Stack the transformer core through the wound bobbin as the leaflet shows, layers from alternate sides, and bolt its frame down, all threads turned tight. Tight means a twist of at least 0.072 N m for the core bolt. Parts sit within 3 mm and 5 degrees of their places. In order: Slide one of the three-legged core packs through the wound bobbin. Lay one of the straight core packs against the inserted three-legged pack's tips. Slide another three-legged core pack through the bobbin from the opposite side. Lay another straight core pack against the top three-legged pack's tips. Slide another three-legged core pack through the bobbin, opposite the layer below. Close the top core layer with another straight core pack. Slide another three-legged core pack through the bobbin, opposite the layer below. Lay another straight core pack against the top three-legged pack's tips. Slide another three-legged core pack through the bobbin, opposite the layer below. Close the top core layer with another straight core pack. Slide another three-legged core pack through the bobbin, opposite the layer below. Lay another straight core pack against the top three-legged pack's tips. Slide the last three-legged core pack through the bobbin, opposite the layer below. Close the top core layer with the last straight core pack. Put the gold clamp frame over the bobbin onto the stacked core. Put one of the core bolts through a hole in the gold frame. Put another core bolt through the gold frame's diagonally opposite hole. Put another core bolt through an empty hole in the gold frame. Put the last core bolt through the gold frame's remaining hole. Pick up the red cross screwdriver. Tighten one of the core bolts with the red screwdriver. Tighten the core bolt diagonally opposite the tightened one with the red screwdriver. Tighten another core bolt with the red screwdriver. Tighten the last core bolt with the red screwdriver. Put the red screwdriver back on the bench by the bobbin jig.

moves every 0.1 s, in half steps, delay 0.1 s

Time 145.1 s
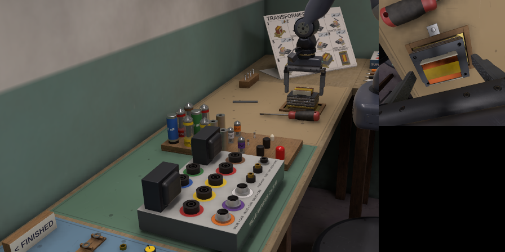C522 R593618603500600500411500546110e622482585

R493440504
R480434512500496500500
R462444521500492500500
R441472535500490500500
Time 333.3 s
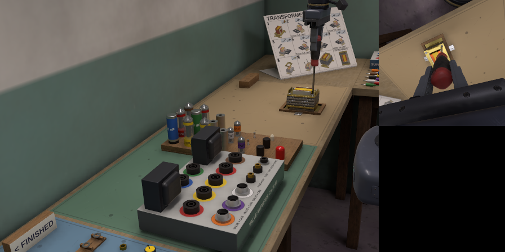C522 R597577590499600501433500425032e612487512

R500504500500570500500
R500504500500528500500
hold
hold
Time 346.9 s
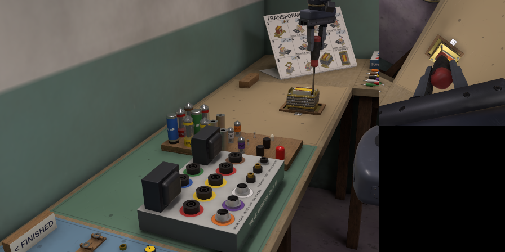C522 R597578590499600502409500459032e611487512

hold
R502494499499450498500
R502488499501400498500
R502490499502384499500
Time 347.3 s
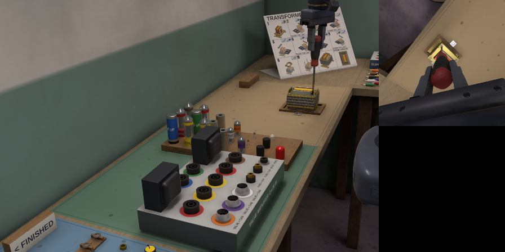C522 R597577590499600501429500430032e611487512

R500494500500382500500
R501498502500380500500
R500498500502380499500
R500500500502380499500
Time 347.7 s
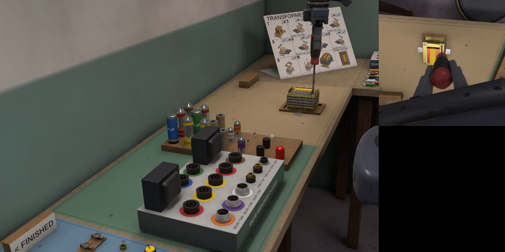C522 R597576591498600500509500400032e612487512

R500498500500378500500
R500500500500380500500
R500498500502380499500
R498498499502380499500
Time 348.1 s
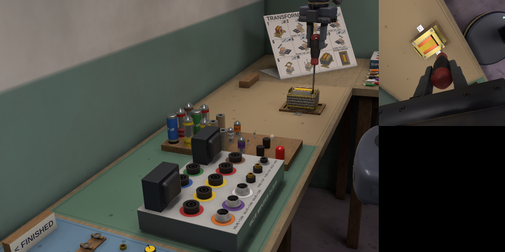C522 R597577591499600499577500437032e612488513

R498498499502380499500
R499500498499382498500
R499498498499382498500
R499498498502380499500
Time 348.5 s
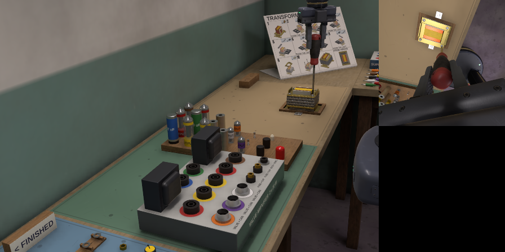C522 R597577591501600498598500521032e611488514

R499498498502380499500
R499498498500380500500
R499498498500382500500
R499500496502382499500
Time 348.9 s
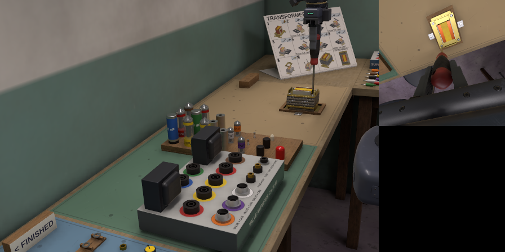C522 R597576591501600499534501594032e611488513

R501500496502380499500
R501504498502380499500
R501510498500398500500
R499508498500480500500
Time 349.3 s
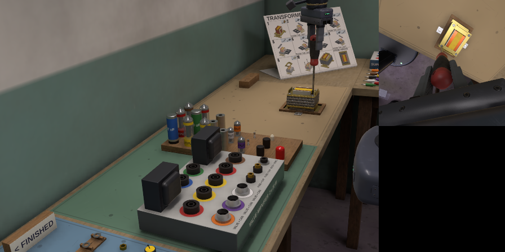C522 R597577591501600501459500591032e611487512

R500504500500570500500
R500502500500612500500
R500502500500620500500
R501502502500620500500
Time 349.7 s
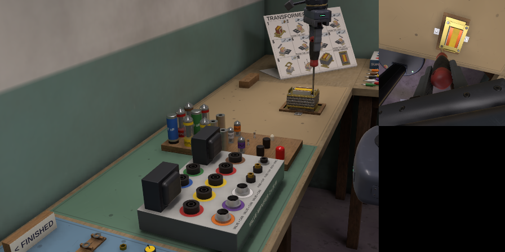C522 R597578591502600500505500600032e611487513

R501502502498620501500
R502502501500622500500
R502502499500622500500
R502502499500622500500
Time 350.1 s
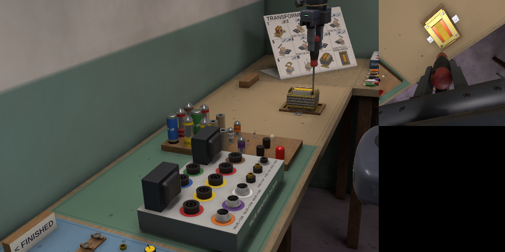C522 R597578591501600498581500558032e611488514

R502502499500622500500
R504502499500620500500
R504502499500620500500
R504502499500622500500
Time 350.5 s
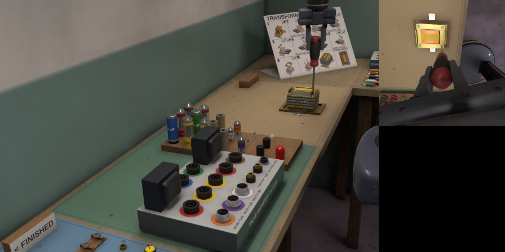C522 R597578591499600498596500473032e611488514

R502502499500622500500
R502502499500622500500
R501502498500620500500
R501502498500620500500
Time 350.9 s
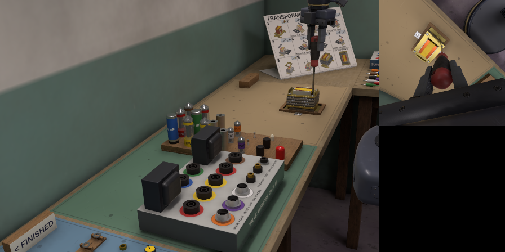C522 R597578591498600499539500408032e611488514

R501502498500622500500
R501502498500622500500
R501502498500622500500
R499502498500622500500
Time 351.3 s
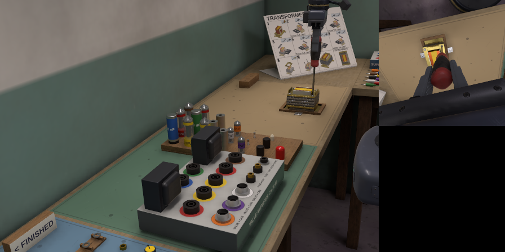C522 R597578590498600501452500412032e612487512

R499502498498612501500
R500502500500570500500
R500502500500528500500
hold
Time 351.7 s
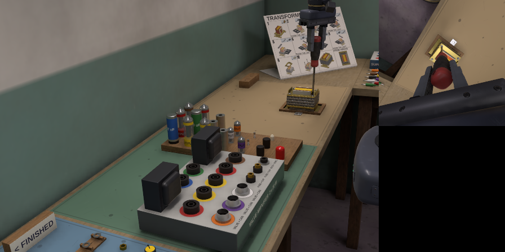C522 R597578590499600501409500459032e611487512

hold
R501492498500492500500
R502486499500476500500
R502488499502438499500
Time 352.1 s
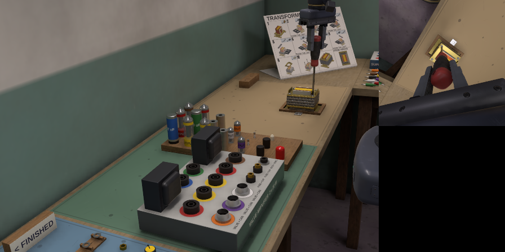C522 R597577590499600501411500455032e611487512

R502496499502402499500
R500500500502386499500
R501500502500384500500
R500498500500384500500
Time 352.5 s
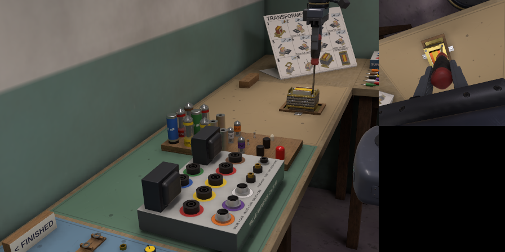C522 R597577591498600501473500404032e612487512

R500498500502384499500
R500500500502382499500
R500500500499382498500
R500500500499384498500
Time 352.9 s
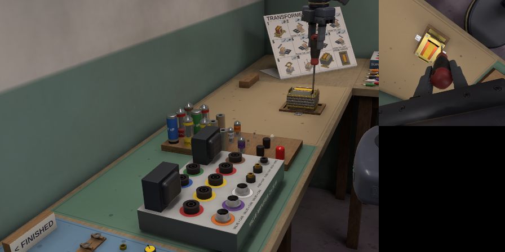C522 R597577591499600499557500418032e611488513

R500498500502382499500
R499498498502382499500
R499498498500382500500
R498498499500382500500
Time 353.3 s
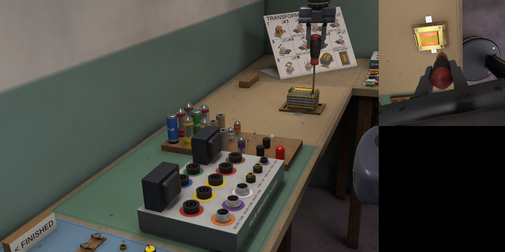C522 R597577591500600498600500491032e611488514

R499498498500382500500
R499498498502384499500
R499498498502384499500
R499498496502384499500
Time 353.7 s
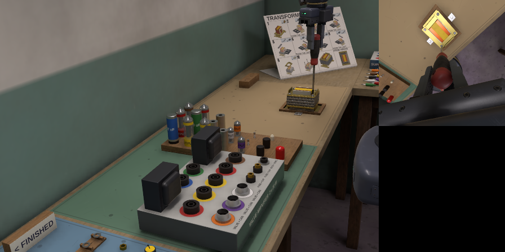C522 R597577591501600499577500563032e611488514

R499500496500382500500
R499500498500380500500
R499500498502382499500
R501504498502382499500
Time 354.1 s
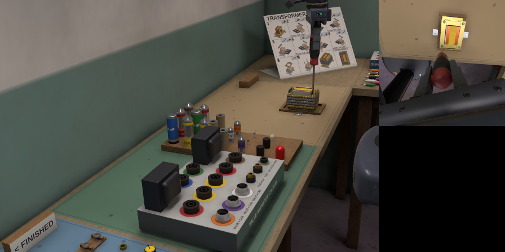C522 R597577591501600500489500599032e611487513

R501510498502398499500
R499508498500478500500
R500502500500560500500
R500502500500600500500
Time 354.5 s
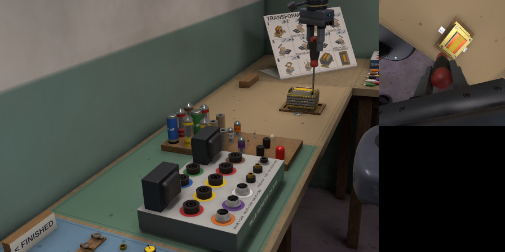C522 R597578591501600501461500592032e611487513

R500502500500608500500
R500502500500610500500
R501502502500612500500
R502502501500610500500
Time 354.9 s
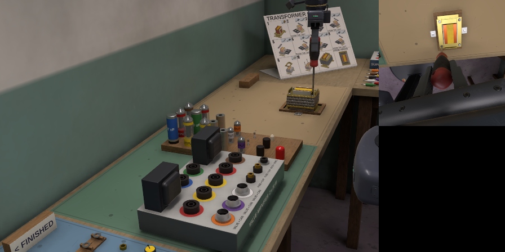C522 R597578591502600499539500592032e610488513

R502502501501610502500
R502502499500610500500
R502502499500610500500
R502502499500610500500
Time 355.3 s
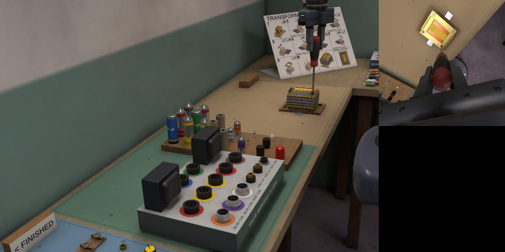C522 R597578591501600498594500535032e611488514

R502502499500610500500
R502502499500612500500
R504502499500612500500
R504502499501612502500
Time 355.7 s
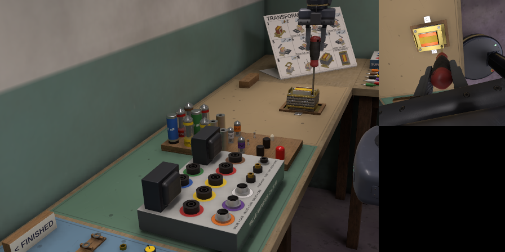C522 R597578591499600498585500447032e611488514

R504502499500610500500
R502502499500610500500
R501502498500604500500
R501502498500566500500
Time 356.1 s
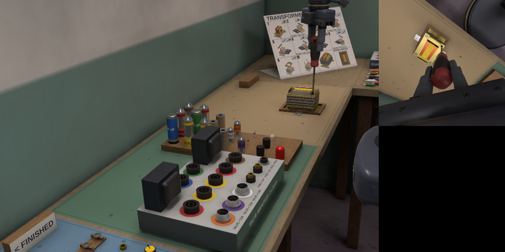C522 R597578591498600500521500402032e612488513

hold
hold
R500502500499502498500
hold
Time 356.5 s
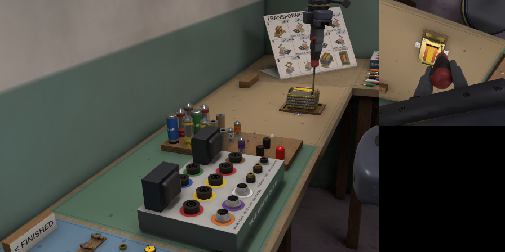C522 R597578591498600500511500401032e612487513

hold
R501502498502534499500
R501502498500570500500
R501502498500584500500
